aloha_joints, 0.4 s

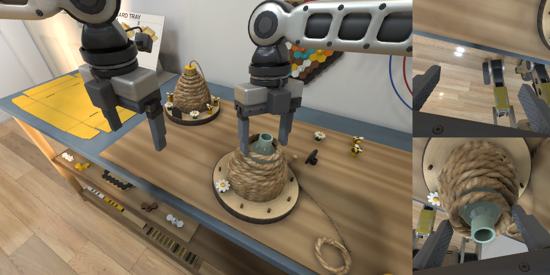R joints 107 15 -103 82 117 -96 39, 422 -51 151, -23 -11 -97, 44 -90 0, 77. L joints 129 50 -114 119 115 -85 44, 362 189 192, 0 0 -100, -33 -95 0, 101. Torso joints 341. Base. Head 10 42. Camera 122 15 421, 73 13 -67, 18 -98 0
[2.256, 0.865, -1.996, 2.077, 2.006, -1.475, 0.765, 0.92, 1.867, 0.256, -1.795, 1.436, 2.041, -1.676, 0.678, 0.70, 0.341, 0.000, 0.000, 0.000, 0.179, 0.734]

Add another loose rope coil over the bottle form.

[2.256, 0.865, -1.996, 2.077, 2.006, -1.475, 0.765, 0.78, 1.859, 0.257, -1.798, 1.441, 2.034, -1.667, 0.681, 0.84, 0.341, 0.000, 0.000, 0.000, 0.179, 0.733]
